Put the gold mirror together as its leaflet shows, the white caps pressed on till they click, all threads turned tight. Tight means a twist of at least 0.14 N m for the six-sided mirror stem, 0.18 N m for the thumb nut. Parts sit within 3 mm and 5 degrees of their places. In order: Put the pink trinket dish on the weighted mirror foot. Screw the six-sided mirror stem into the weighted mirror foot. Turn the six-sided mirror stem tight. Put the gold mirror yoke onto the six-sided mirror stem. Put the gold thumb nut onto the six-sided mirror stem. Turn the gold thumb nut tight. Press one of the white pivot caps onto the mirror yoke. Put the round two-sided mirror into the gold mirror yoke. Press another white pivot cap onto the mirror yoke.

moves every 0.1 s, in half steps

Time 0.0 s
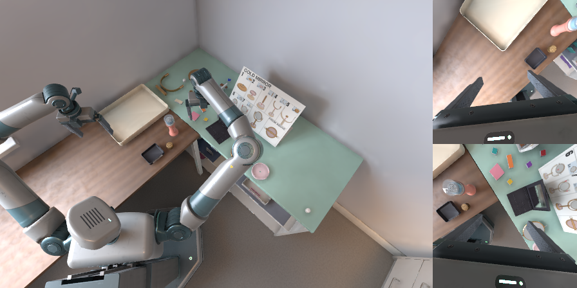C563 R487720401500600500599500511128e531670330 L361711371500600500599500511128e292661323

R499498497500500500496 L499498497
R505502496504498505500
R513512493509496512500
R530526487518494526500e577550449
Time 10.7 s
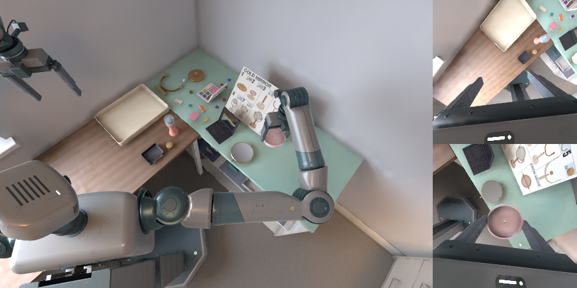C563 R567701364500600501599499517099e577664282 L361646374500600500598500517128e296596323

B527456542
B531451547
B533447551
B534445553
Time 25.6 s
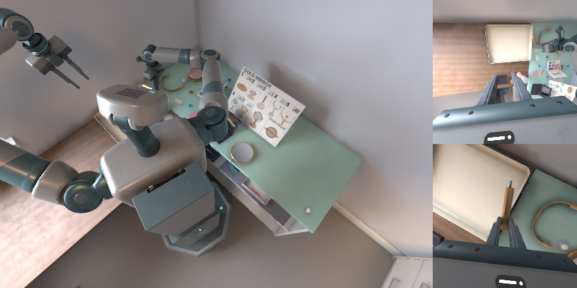C563 R402756474482597485535520591020e495684460 L364663404514598514556480581040e315602320

R428406368485406563500 L507630545520410447500e436578459
R429404366490408568500 L509630546516410443500
R429402366496412573500 L509628546512414438500
R429402366500416578500e512542491 L506620542510420437500
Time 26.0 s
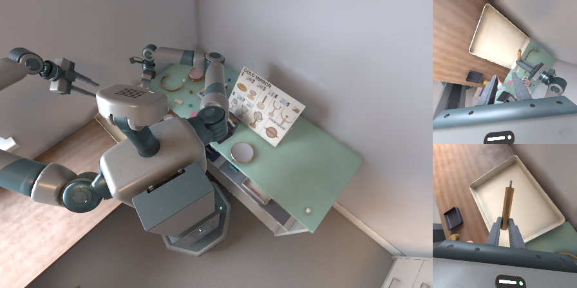C563 R390740453460585465476527593020e500688459 L365684412532588534501464593040e305615314

R431402369505420581500e509546489 L505596532507436447500
R436406377509428581500 L503568523505454459500
R448422397509444569500 L505538512
R463440424506460554500 L504518505501488489500
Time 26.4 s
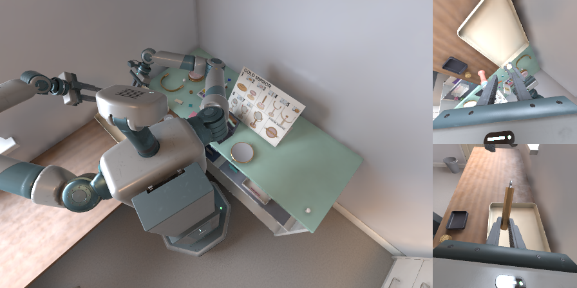C563 R379727434444567451435502576020e501695458 L365696416541580545470465589040e300625311

R479464456502478533500
R491480479
R498492492
hold
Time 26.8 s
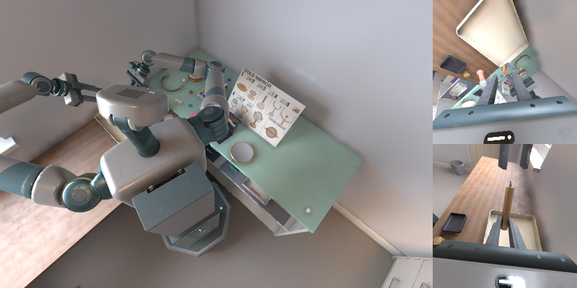C563 R377723430441561447430495572020e500698457 L365696416541579546469465588040e300626311

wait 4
L504498497
hold
hold
hold
L508510507
L514524517
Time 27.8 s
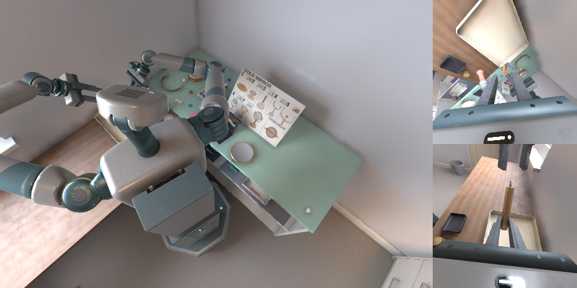C563 R377723430441561447430495572020e500698456 L366697416541579546469465588040e300626311

L523546529e511506554
L533562539
L537568541
L536566538
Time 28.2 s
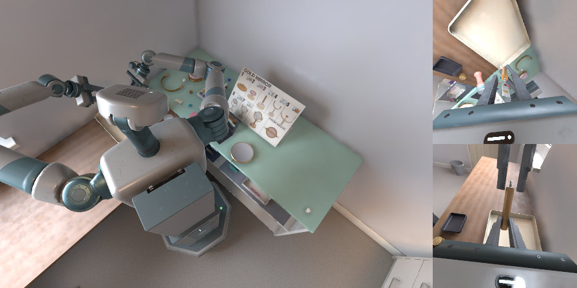C563 R377723430441561447430495572020e500698456 L371707423541579545469465589040e302627321

L528550527
L521532516
L511516509
hold
